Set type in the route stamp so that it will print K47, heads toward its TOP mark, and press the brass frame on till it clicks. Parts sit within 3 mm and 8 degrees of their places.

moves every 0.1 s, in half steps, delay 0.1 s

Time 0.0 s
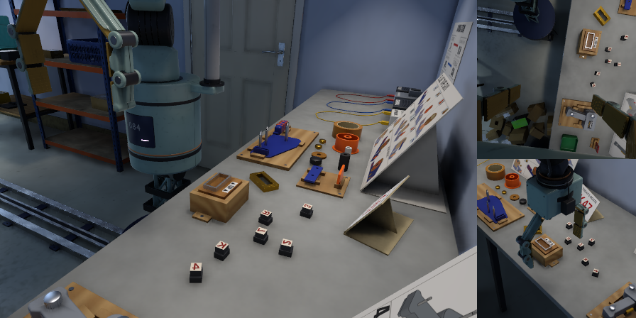C525 R439533371500600500590500455176e432369458

hold
R506504499500496500500
R512512499500490500500
R526526499500480500500
R543540497500468500500
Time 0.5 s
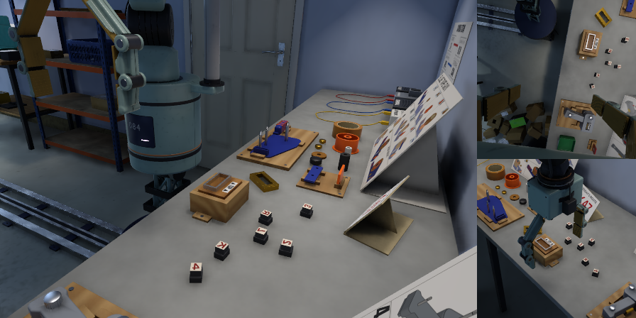C525 R441536371500600500593500462176e434370456

R555550496500462500500
R563558497500462500500
R563560497498462500500
R565560497498460498500
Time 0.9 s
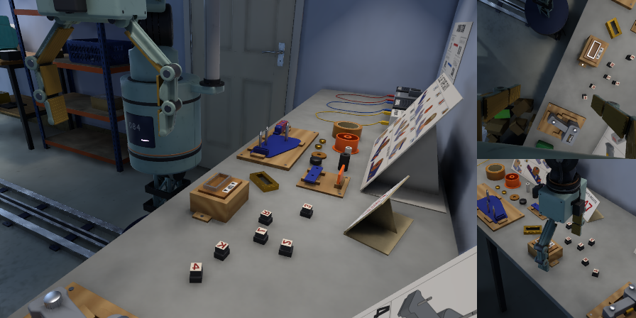C525 R453547370499600501599501489176e441376449

R561556497498460498500
R555550496498462498500
R545540497498462498500
R530528497498464498500
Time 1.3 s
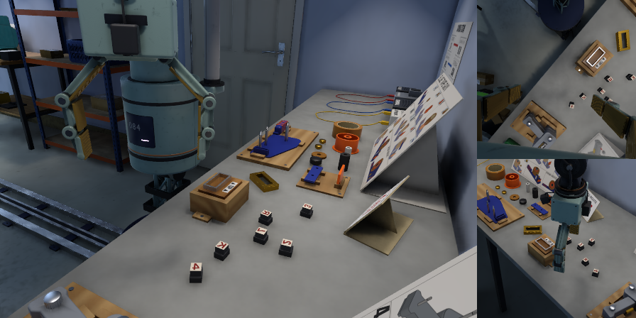C525 R464557369499600500599501514176e447381443

R518516498498472498500
R512510499500482498500
R506506501500492498500
hold
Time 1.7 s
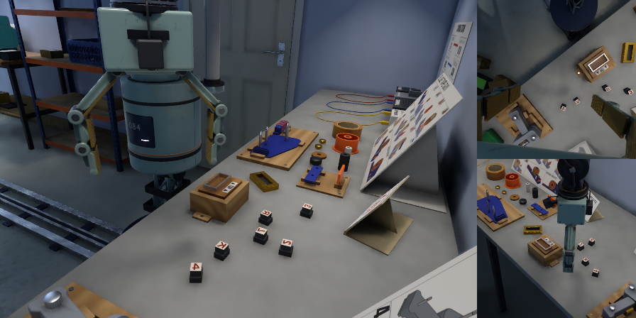C525 R468560369499600500595501532176e451384440

hold
hold
hold
R500500500500500500460
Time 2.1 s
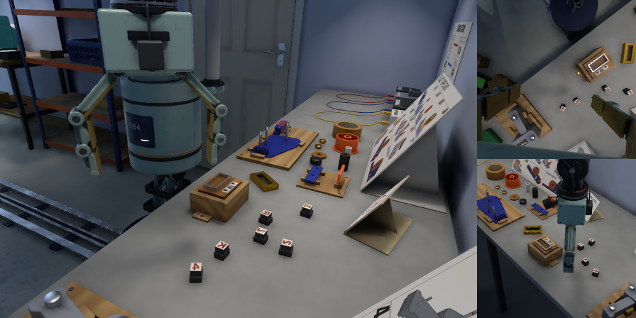C525 R468560369500600500595500532176e450383441

R510504497500494500460
R525508493500486500460
R546518487500476500460
R560526483500468500460
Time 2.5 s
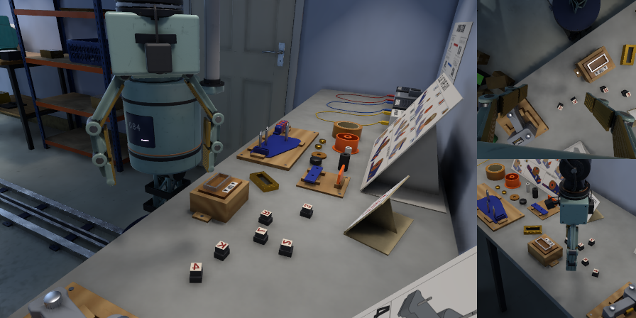C525 R472562368500600500591500540134e453385439

R573536480500464500460
R575544480498464500460
R573552480498464498460
R566558483498462498460
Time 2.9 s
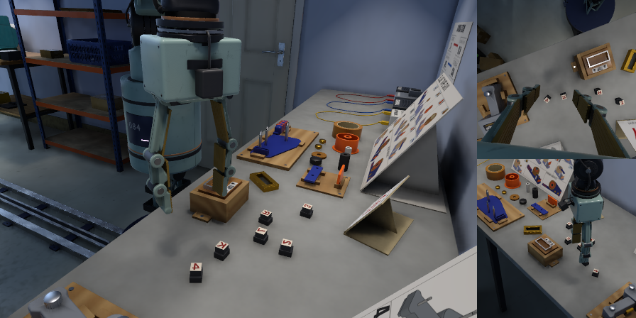C525 R485569364499600501580501560084e461391434

R552562486498462498460
R537560490498464498474
R521552494498466496500
R508540497498468496500
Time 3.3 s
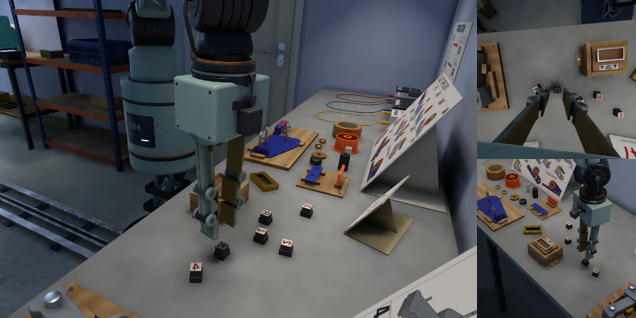C525 R496583361499600501559500581036e471403426

R502522498496476498500
R500512500498488498500
R500504502498496498500
R498502500
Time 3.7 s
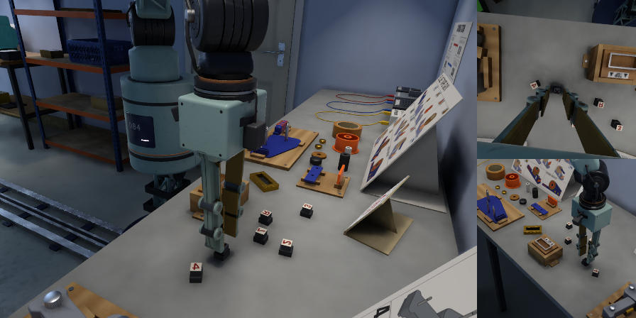C525 R496586361500600500549500587036e471405424

hold
R500500500500500500500
R500502500
R500510500
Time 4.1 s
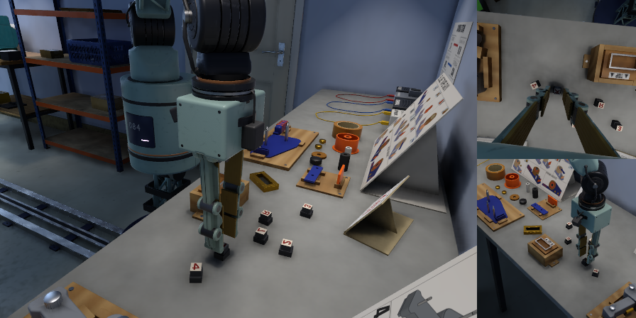C525 R496586361500600500549500587036e471405424

R500520500
R500524502
R500520502500498500494
R500512500
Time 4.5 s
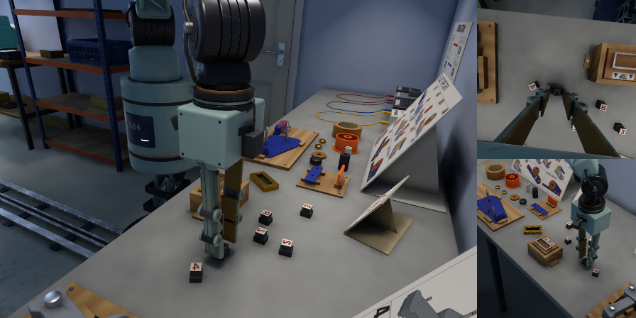C525 R496590362500600500549500587036e472407422

R500506500
hold
R500502500500500500470
hold
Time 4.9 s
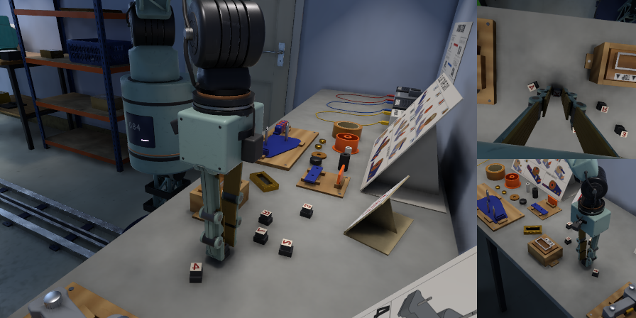C525 R496591362500600500548500587021e472408422

R500500500
hold
hold
hold
R500486500500514502500
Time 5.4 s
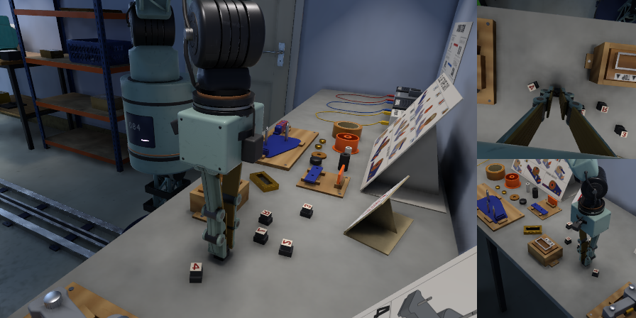C525 R496591362500600500548500587017e472408422

R499468506500530502500
R497446524502550504500
R493434545502564504500
R491436565501572506500
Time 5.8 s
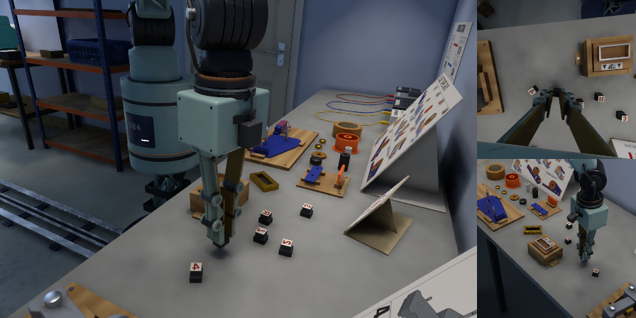C525 R495584364499600500569501572017e472404426

R487446579503574506500
R486458587503574506500
R486464591505574507500
R488472591503574508500
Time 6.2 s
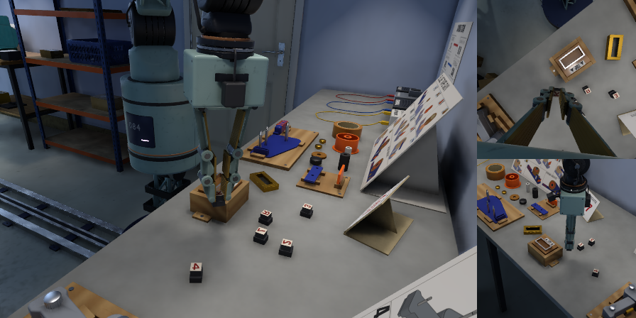C525 R493572383496600500598504520017e470388441

R488480587503574508500
R487490575503572508500
R489498557501570508500
R494508536501554506500
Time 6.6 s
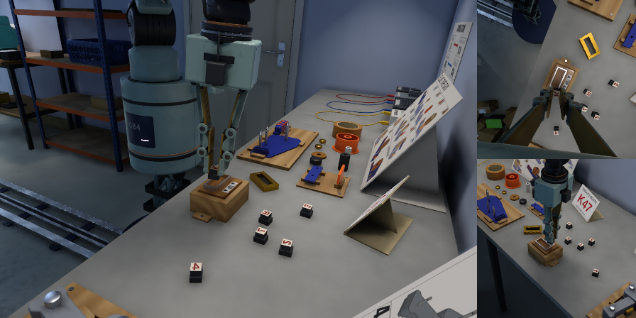C525 R490569398492600503595508469017e471383449

R498510516502532504500
R500508504502514502500
hold
R500502500
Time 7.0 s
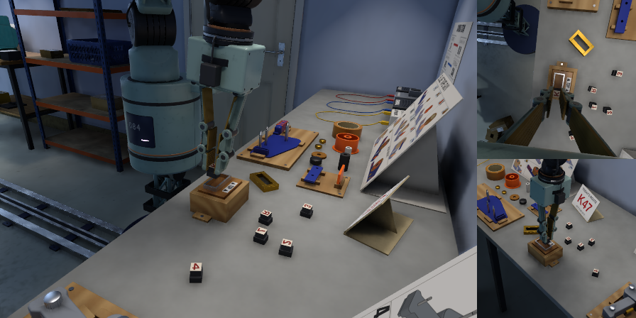C525 R490571400490599505589511455017e472384448

hold
hold
R500506500
R500514500
R500520500
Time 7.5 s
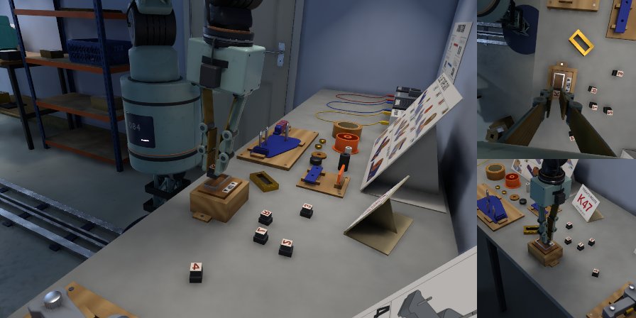C525 R490572400491599505589511455017e473385447

R500518500
R500512500
R500508500
R502504498
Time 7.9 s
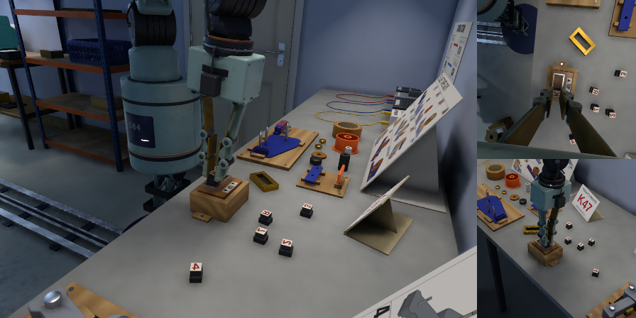C525 R490575400491599505589511455017e474386445

hold
R502504498498500496500
R498508500495500489500
R494510499494500485500
